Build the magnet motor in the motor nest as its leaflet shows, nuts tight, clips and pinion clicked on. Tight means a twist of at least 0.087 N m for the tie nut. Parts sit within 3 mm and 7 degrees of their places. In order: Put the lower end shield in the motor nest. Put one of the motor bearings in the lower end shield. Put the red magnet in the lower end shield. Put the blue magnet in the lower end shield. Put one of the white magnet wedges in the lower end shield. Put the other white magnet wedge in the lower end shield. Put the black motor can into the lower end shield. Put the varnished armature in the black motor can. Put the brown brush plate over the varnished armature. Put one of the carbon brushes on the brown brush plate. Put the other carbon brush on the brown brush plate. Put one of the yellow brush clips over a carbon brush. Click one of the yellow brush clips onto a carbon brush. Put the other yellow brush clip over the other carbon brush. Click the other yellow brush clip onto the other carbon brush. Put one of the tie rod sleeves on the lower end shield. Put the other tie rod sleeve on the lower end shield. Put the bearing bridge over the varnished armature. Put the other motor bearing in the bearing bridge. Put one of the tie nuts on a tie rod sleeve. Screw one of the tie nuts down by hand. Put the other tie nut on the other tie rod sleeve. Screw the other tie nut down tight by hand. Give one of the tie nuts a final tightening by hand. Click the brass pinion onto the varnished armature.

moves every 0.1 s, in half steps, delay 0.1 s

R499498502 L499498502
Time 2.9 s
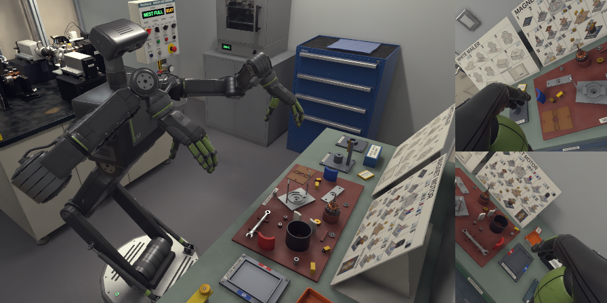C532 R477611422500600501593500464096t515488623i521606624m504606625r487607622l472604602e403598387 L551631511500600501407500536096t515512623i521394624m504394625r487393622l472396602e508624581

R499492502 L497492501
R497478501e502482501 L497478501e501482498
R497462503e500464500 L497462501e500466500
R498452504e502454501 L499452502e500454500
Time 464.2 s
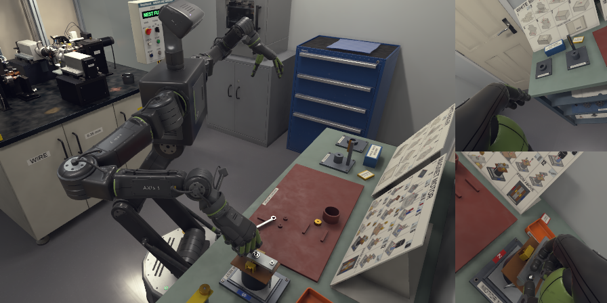C532 R510663394502600500591498460006t517532607i518562608m507544574r490540566l478539560e411615409 L544616594499600500401499515096t515512623i521394624m504394625r487393622l472396602e495604660

Ri500495500
Rt501498500i501495500
R500500500i500499499
Rt501502497i501496497m500500499r500500499l501500499
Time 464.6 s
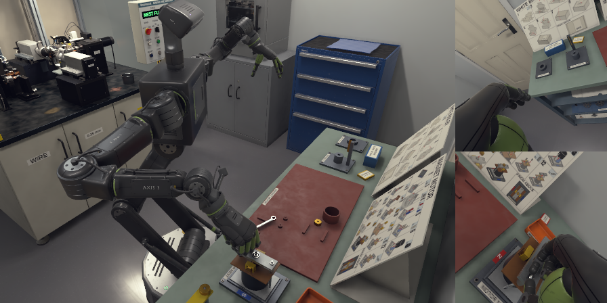C532 R510663394502600500591498460001t517534607i519557609m507544574r490540566l478539560e411615409 L544616594499600500401499515096t515512623i521394624m504394625r487393622l472396602e495604660

R499500502502502501500t500504497i501496497m500500498r500500498l501500498
R499498502500512500500t500505497i501494497m500500497e500506500
R499498502500524500500t500505498m500500497r500501498l500500498
R499498502500532500500t501506498i501493497m500500497r500501498
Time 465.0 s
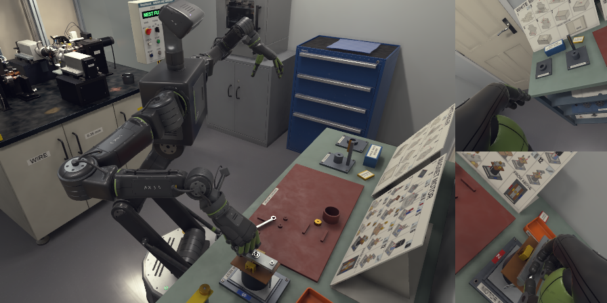C532 R510663394502600501589499454000t517535606i519557608m507544572r490540564l479539558e411616409 L544616594499600500401499515096t515512623i521394624m504394625r487393622l472396602e495604660

R500498500500534500500i501492496l500501498
R498500499500534500500t502507497i502491496m500500497r500501498l500501498
R497500501500534500500t502509496i502491495r499500497l500501498e514504493
R499500502500534500500i502491495m500500497l500500498
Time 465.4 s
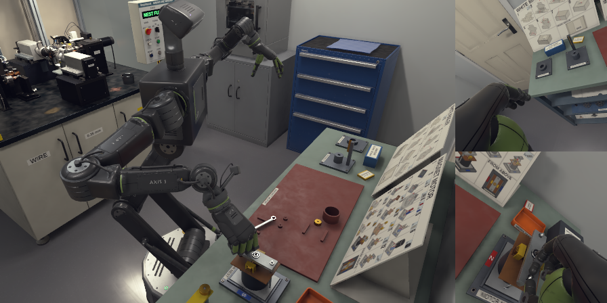C532 R509663394502600501575499434000t517535606i519556608m507544569r490541561l479540556e413615408 L544616594499600500401499515096t515512623i521394624m504394625r487393622l472396602e495604660

R499500502500532500500t502510495i501490494r500501497l500501498
R499500502499532502500
R499500502499534502500t503511495i502489494r500501499
R499500502500534500500t503512494
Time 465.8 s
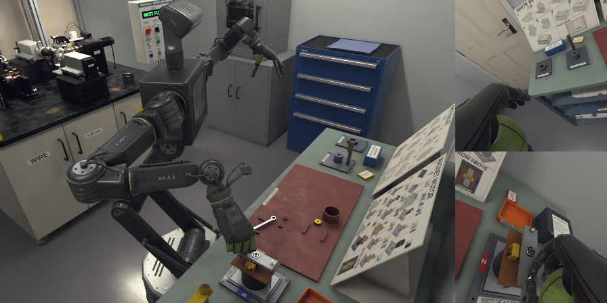C532 R509664394502600501556500417000t516535606i519555607m507544566r490542558l478541553e417615405 L544616594499600500401499515096t515512623i521394624m504394625r487393622l472396602e495604660

R499502502502532501500i502489494
R501502503502532501500t503513493i500488493r500500501
R501502503499532502500i500488492
R499502502499520502500t505514492
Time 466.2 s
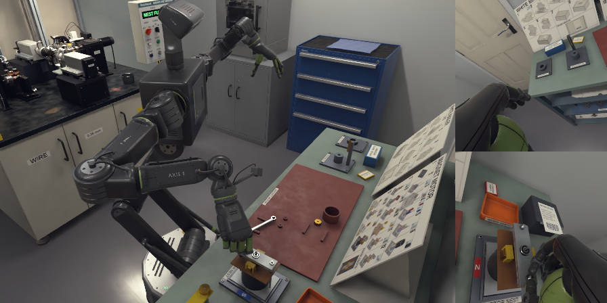C532 R509664394502600501534501406000t516535606i519555608m507544566r490542559l478541553e423613403 L544616594499600500401499515096t515512623i521394624m504394625r487393622l472396602e495604660

hold
Rt505515491i503486490r500500499
R502502501500500500500
hold
Rt504517490i503485489m500501499l500500499
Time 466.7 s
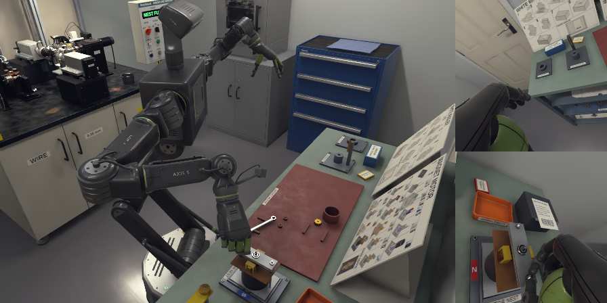C532 R509664394502600501528500404000t517535606i519555608m507544566r490542559l478541553e426612402 L544616594499600500401499515096t515512623i521394624m504394625r487393622l472396602e495604660

Rt503514492i502487491
Rt502505497i501495497m500500499l501500500
Rt500499500i500501500m500499501l500500501
Rt500497500i500503500
Rt500495500i499505500
hold
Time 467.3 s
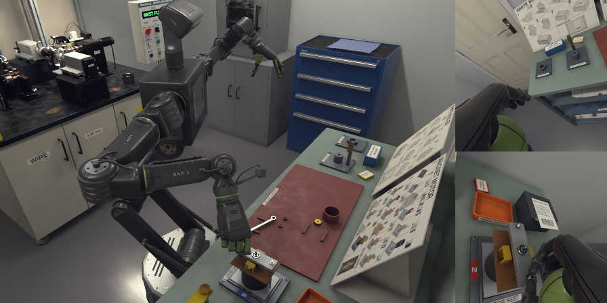C532 R509664394502600501528500404001t517534606i519556608m507544566r490542558l478541553e426612402 L544616594499600500401499515096t515512623i521394624m504394625r487393622l472396602e495604660

Rt500499500i499505500m500500501r500500501
R499498502i499504500
Ri500504500
Ri500501500l501500501
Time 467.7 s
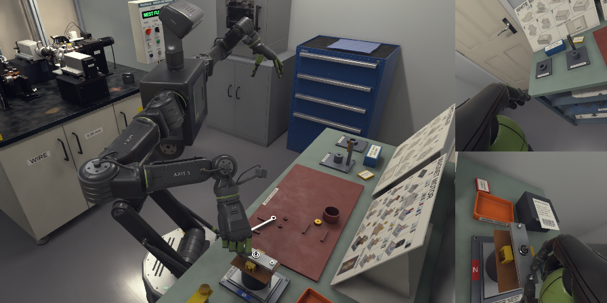C532 R509664394502600501528500404007t517531606i518562608m507544567r490542559l478541554e426612401 L544616594499600500401499515096t515512623i521394624m504394625r487393622l472396602e495604660

R500498500502496501500i500499500m500500503r500499503l500500502
R500498500502470501500t501500500m500500505r500499505l500500502e469516513
R498496499500438500500m500500505
R498496499498422499500r500499503l500500502
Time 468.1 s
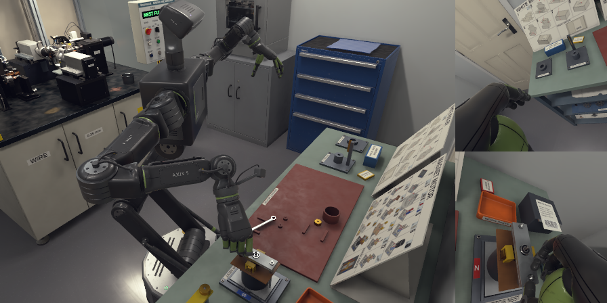C532 R509664394501600502537501407006t517532606i518562608m507543570r490541562l478541555e424613402 L544616594499600500401499515096t515512623i521394624m504394625r487393622l472396602e495604660

R498496499499422497500m499500502r500500502e446516531
R501496498501448498500r500500502
R503498499501480498500r500500501l501498502
R502500501m500500501l501498502
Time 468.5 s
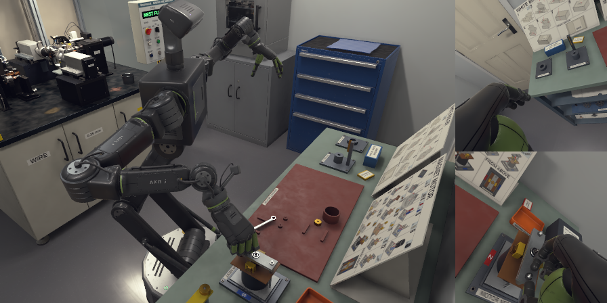C532 R509663394502600501577499436006t518532606i518562608m506543573r490541565l478541557e413616408 L544616594499600500401499515096t515512623i521394624m504394625r487393622l472396602e495604660

Rl500499501
R499498502500504500500l500500501
R499500502500532500500
R501500503499562502500
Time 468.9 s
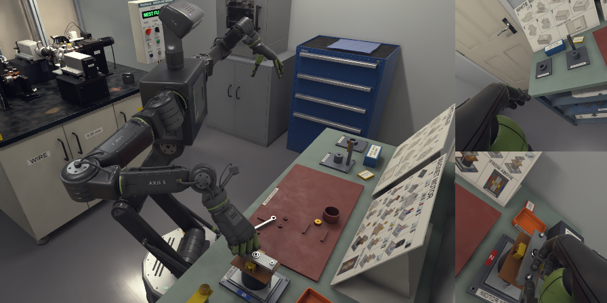C532 R509663394502600501577499437006t518532606i518562608m506543574r490540566l478539559e413616408 L544616594499600500401499515096t515512623i521394624m504394625r487393622l472396602e495604660

R504498502497552501500
R504498502498522499500
hold
Rt500504500i500496500
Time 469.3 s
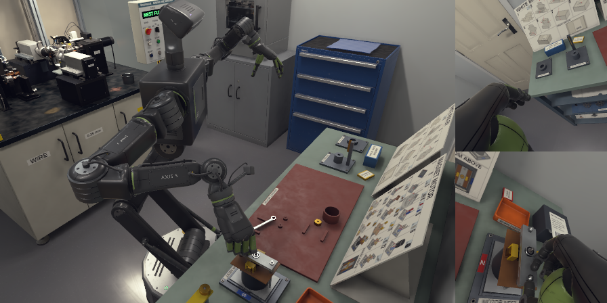C532 R509664394502600501554500416006t518532606i518562608m506543574r490540566l478539560e419614405 L544616594499600500401499515096t515512623i521394624m504394625r487393622l472396602e495604660

Rt500505500i500495500
R500498500i500495500
Ri501495500
Rt500497500i501495500
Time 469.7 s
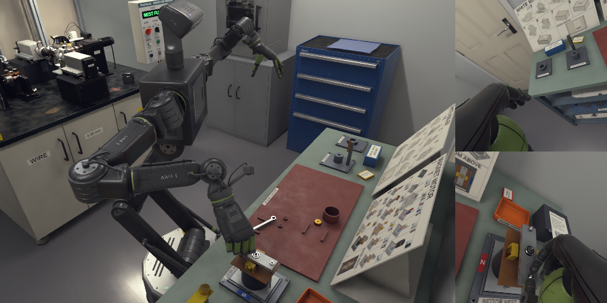C532 R509664394502600501554500416001t518535606i518558608m506543574r490540566l478539560e419614405 L544616594499600500401499515096t515512623i521394624m504394625r487393622l472396602e495604660

Ri500497500
Rt500503498i500497498m500500499r500500499l501500499
Rt500504498m500500498r500500498l501500498
Rt501505499i501497498m500500498
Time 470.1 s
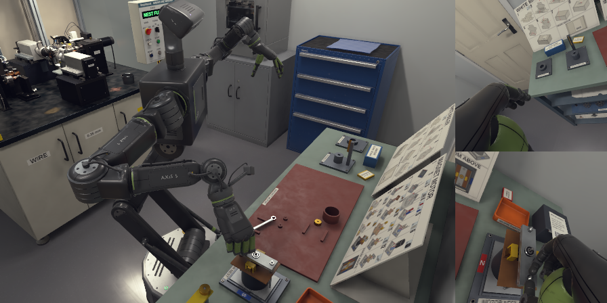C532 R509664394502600501554500416001t518533606i519555608m506543574r490540566l479539560e419614405 L544616594499600500401499515096t515512623i521394624m504394625r487393622l472396602e495604660

Rt501505498i501496498m500500498r500500498
R500498500500502500500i501495498m500500498l500500499
R501500503500514500500t501506497i501494497r500501498l500500499
R501502503500526500500t500507497i501493497m500500498l500500499
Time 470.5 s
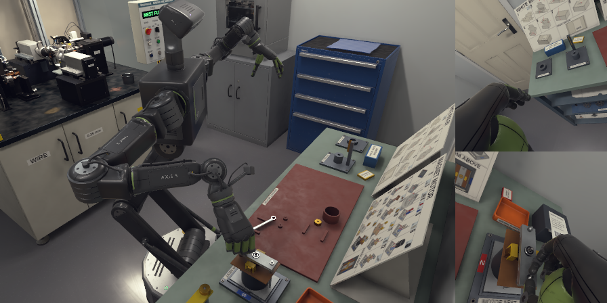C532 R509663394502600501552500415000t518534606i519555608m506543571r490540563l479539557e419614405 L544616594499600500401499515096t515512623i521394624m504394625r487393622l472396602e495604660

R501502503500532500500i501493496l500500499
R499502502500534500500t501508496i501492496
R499502502499534502500
R499502502499534502500t503509495i502491495m500500499r500500499l500501499
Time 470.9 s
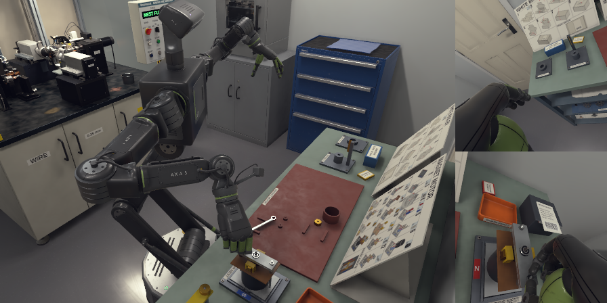C532 R509664394502600501531500405000t516535606i519555608m506543570r490541562l479540556e424613402 L544616594499600500401499515096t515512623i521394624m504394625r487393622l472396602e495604660

R498502504500534500500
R498502504502534501500t504511495i502490494r500500499l500500499
R499502502502534501500
R499502502500534500500t503512494i501489493m500501499r500500499
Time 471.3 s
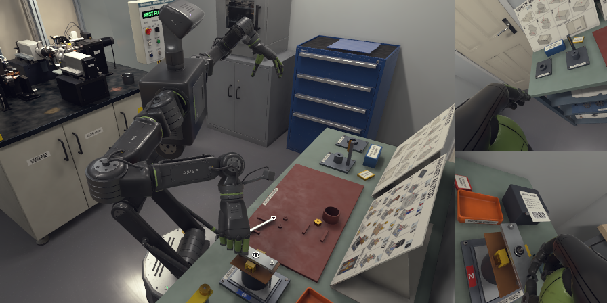C532 R509664394502600501507501400000t516535606i519555608m506543569r490541561l478540555e432610400 L544616594499600500401499515096t515512623i521394624m504394625r487393622l472396602e495604660

R499502502499534502500
R501502503499534502500t503513493i500488492m500500499l501501499
R502502501500534500500
R500502500500532500500t505514492i497488492m500500499r499501499
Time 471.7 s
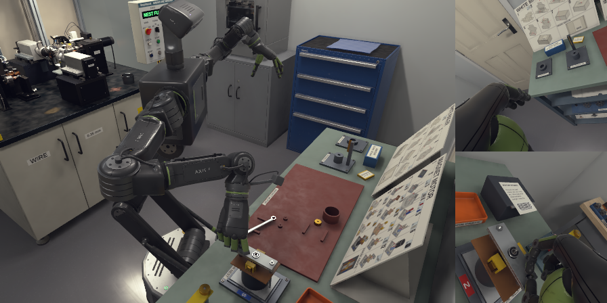C532 R509664395502600501482501402000t515536606i524554608m506544568r490541560l479540555e439608398 L544616594499600500401499515096t515512623i521394624m504394625r487393622l472396602e495604660

R497500501502522501500
Rt507515491i501485490m500500499r500501499l500500499
hold
Rt506517490m500500499r500500499
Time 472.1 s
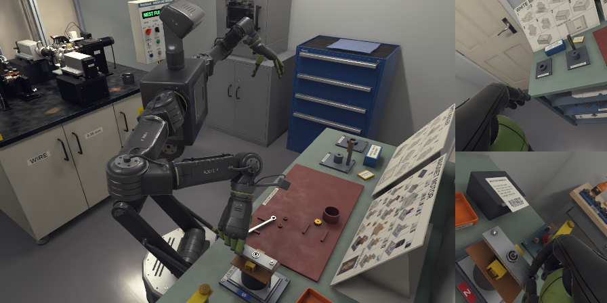C532 R510664394502600501470502405000t516535606i519555608m506544567r490542559l479541554e444607397 L545616593499600500401499515096t515512623i521394624m504394625r487393622l472396602e495604660

hold
Rt503515492i503487492
Rt501506497i501494497
Rt500499500i500501500m500500501
Rt500497500i500503500
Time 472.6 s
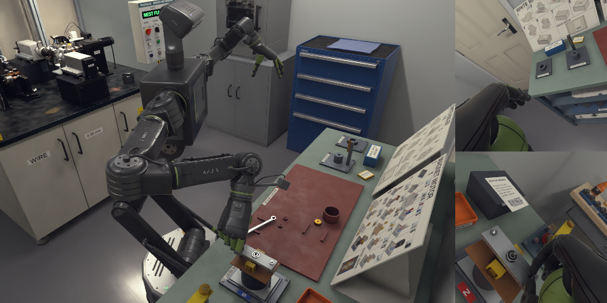C532 R509664395502600501470502405000t517535606i519555608m506544566r490542559l479541553e444607397 L545616594499600500401499515096t515512623i521394624m504394625r487393622l472396602e495604660

Rt500494500i500505500
Rt500495500
Rt500499500i499505500m500500501r500500501l500500501
hold
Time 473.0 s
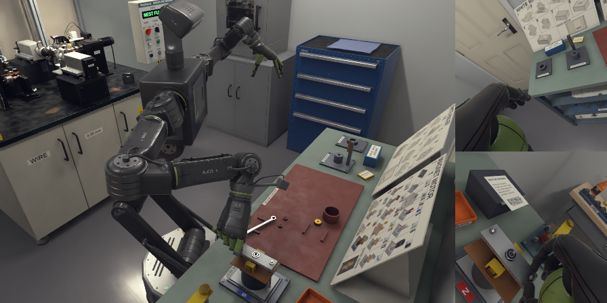C532 R509664395502600502470502405007t517530606i519560608m506544567r490542559l479541553e444607397 L544616594499600500401499515096t515512623i521394624m504394625r487393622l472396602e495604660

Rr500500501
hold
R500498500500496500500
R498498499500470500500
R498498499500438500500m500500501r500500501l500499501e434524513
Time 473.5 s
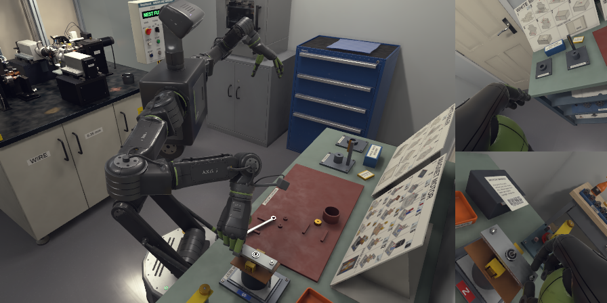C532 R509664395502600502471502404007t517531606i518563608m506544568r490542560l478541554e443607397 L544616594499600500401499515096t515512623i521394624m504394625r487393622l472396602e495604660

R497496501500420500500m500499502r500500502
R499496502498422499500
R498498499498448499500i500499499m500500503r500499503l501499502
Rt500501500m500500504r500499503l501499503
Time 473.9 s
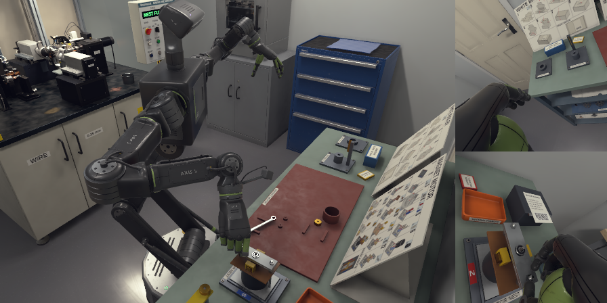C532 R509664394501600501521501402007t517531606i518563608m506543569r490542561l478540555e429612401 L544616594499600500401499515096t515512623i521394624m504394625r487393622l472396602e495604660

Ri500499500m500500502r500499503
Rm500500502l500500502
R500498500500502500500m500501502r500500502
R499500502500520500500r500500501l500500501
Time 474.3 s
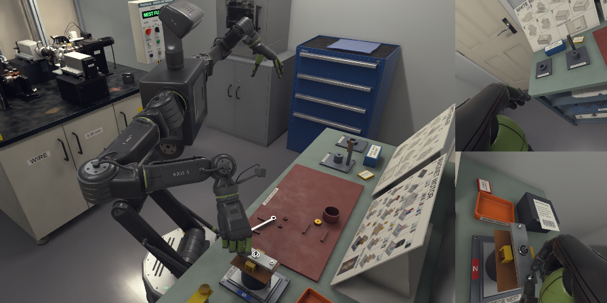C532 R509664394501600501530500405006t517532606i518562608m506543572r490540565l479539558e426613402 L544616594499600500401499515096t515512623i521394624m504394625r487393622l472396602e495604660

R501500503501538498500
R504500502500530500500
R502498501500512500500
hold
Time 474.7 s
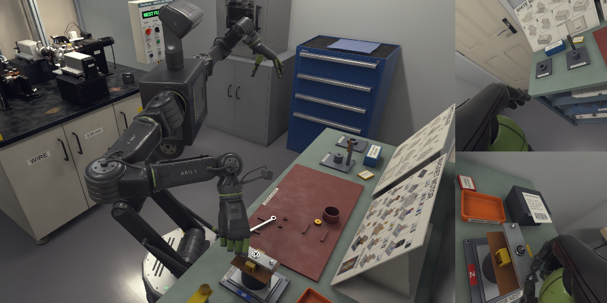C532 R509664394502600501512501401006t517532606i518562608m506544574r490540566l479539559e431611400 L544616594499600500401499515096t515512623i521394624m504394625r487393622l472396602e495604660

Rt500504500i501495500
hold
Rt500504500i501494499
Rt500498500i500494500
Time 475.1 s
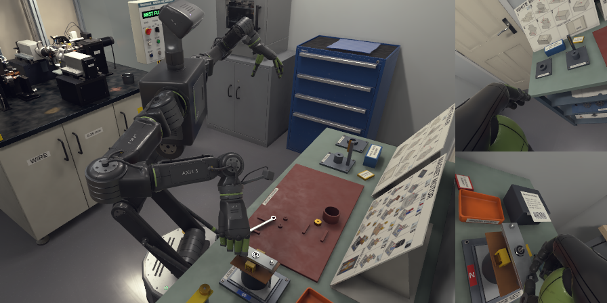C532 R509664395502600501511501401002t517534606i519559608m506544574r490540566l479539559e431611400 L544616594499600500401499515096t515512623i521394624m504394625r487393622l472396602e495604660

Ri500495500
R500500500t501505496i501494496m500500499r500500499
Rt502515492i503487490m500500497r500500497l501501498
Rt503522486i505481484
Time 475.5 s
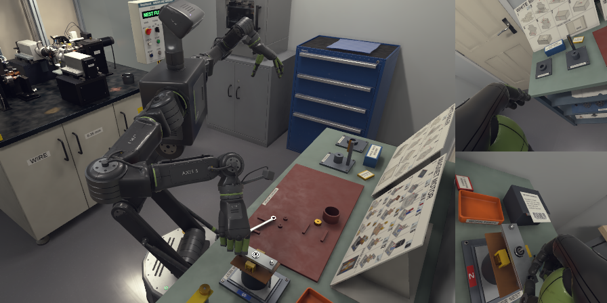C532 R509664394502600501511501401001t517533606i519555608m506544574r490540566l479539559e431611400 L544616593499600500401499515096t515512623i521394624m504394625r487393622l472396602e495604660

R499500502499502502500t503521487i505481485m500500497r500500497l501500497
R499500502500514500500t503523486i505479484m500500497r500500497l500500498
R499500502500526500500m500500497l500500498
R499502502500532500500m500500497r500500497l500500498
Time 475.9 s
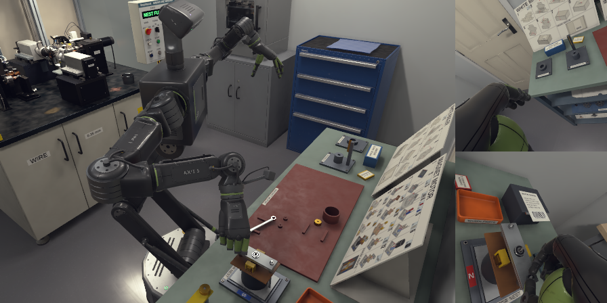C532 R509664394502600501507501400000t517535606i519556608m507544570r490540562l479539556e433610399 L544616594499600500401499515096t515512623i521394624m504394625r487393622l472396602e495604660

R499502502500532500500
R499502502500532500500m500500497r500501497l500501498
R499502502500534500500
R499502502500534500500m500500497r500501498l500501498
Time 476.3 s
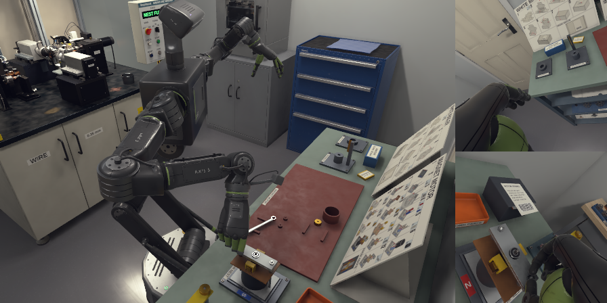C532 R509664395502600501483501401000t515535606i519555608m507544567r490541559l479540554e440608398 L544616594499600500401499515096t515512623i521394624m504394625r487393622l472396602e495604660

R497502501502534501500
R497502503501534503500m500501498r499501498l500501498
R497502503499534502500
R498502504500534500500
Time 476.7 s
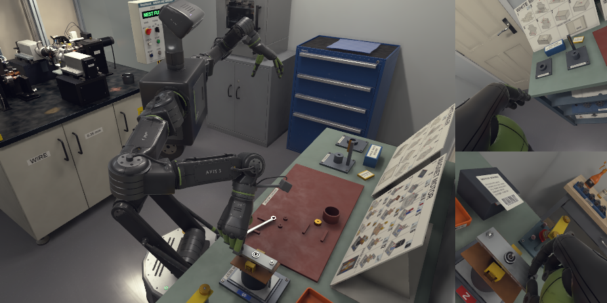C532 R509664395502600501459502409000t514535606i519555608m507544564r490542557l478541552e447606397 L544616594499600500401499515096t515512623i521394624m504394625r487393622l472396602e495604660

R498502504500534500500
R498502504500534500500
R498502506500534500500
R498502504502522501500t508522485r500501500e516490502
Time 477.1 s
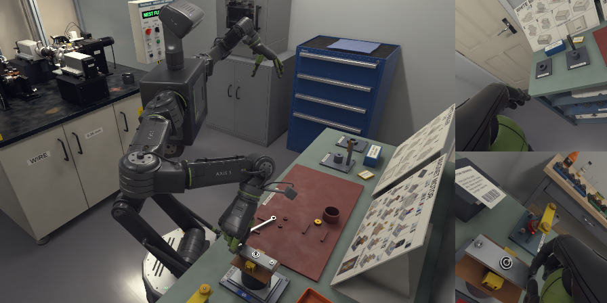C532 R509664395502600501438502421000t514535606i519556608m507545563r490542556l478542551e452604397 L544616594499600500401499515096t515512623i521394624m504394625r487393622l472396602e495604660

R498502504
R498502504500502500500
hold
Rt507518489i504483489
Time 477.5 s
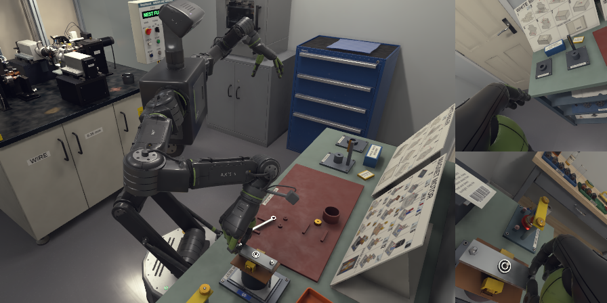C532 R509664395502600501431502428000t514535606i519555608m507545563r490543556l478542551e454603397 L544616594499600500401499515096t515512623i521394624m504394625r487393622l472396602e494603660

Rt503507496i501493496
Rt500499500i500501500
Rt500497500i500503500
Rt500494501i500505500
Rt500495500
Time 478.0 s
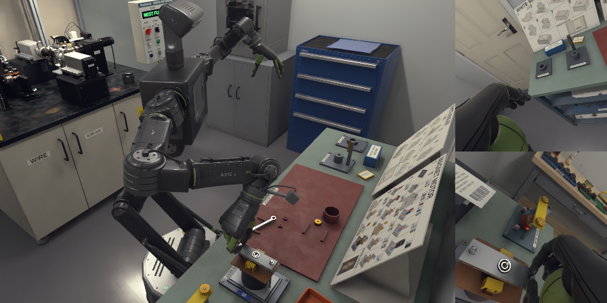C532 R509664395501600501431502428001t514535606i519557608m507545563r490543556l478542551e454603397 L544616594499600500401499515096t515512623i521394624m504394625r487393622l472396602e494603660

Rt500499500
Ri500502501
hold
Ri500502500
R499500502501496498500i499502500
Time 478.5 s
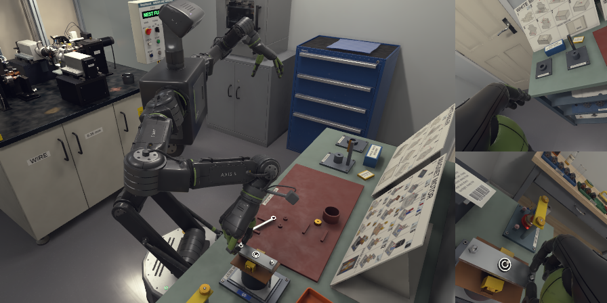C532 R509664395501600501431502428006t514531606i519560608m507545563r490543556l478542551e454603397 L544616594499600500401499515096t515512623i521394624m504394625r487393622l472396602e494603660

R497498501501466498500
R497496501500432500500i499501501
R496496498500416500500
R496496498500412500500m500500501e415532512
